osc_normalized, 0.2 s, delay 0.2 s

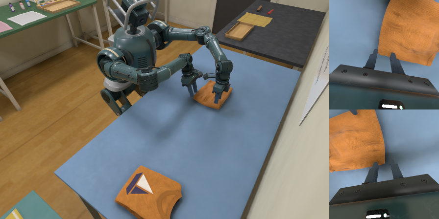R 433 15 856, 34 2 -94, -1 -100 -2, 34. L 574 30 866, 1 0 -100, -4 100 0, 36. Base. Camera 822 -854 1643, -40 59 -70, 83 56 0

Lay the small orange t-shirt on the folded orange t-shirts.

[0.010, 0.004, -0.022, 0.000, 0.000, 0.000, 0.39, -0.002, -0.033, -0.047, -0.012, -0.003, -0.019, 0.35, 0.000, 0.000, 0.000]
